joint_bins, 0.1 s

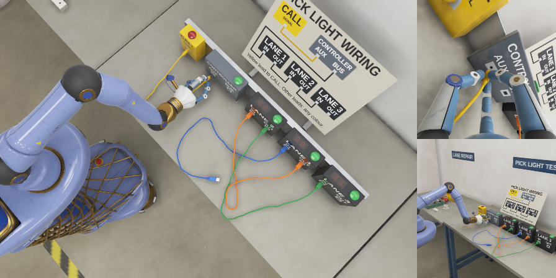R joints 2 64 -21 105 -21 -66 82, 699 -131 52, 95 5 -30, 20 -85 49, 10, tips 0 -12 146, 10 5 145, -12 8 147. Torso joints 591. Base. Camera 426 -451 1143, 11 13 -98, 72 -69 -1

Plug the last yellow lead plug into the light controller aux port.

128 129 128 126 128 129 128 0 128 128 128 128 128 128 127 129 129 128 128 128 128
